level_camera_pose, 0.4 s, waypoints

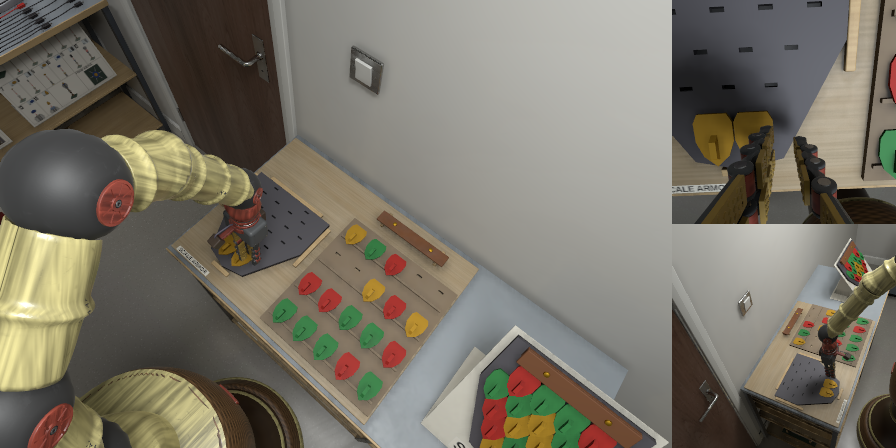R -193 959 404, -8 99 -9, 76 0 -65, 20. Base. Camera 1042, 2 89 46, 100 -2 0
R452740351492599491576500435020 B500500500

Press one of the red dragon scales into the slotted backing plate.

R487743336492599490576499435020
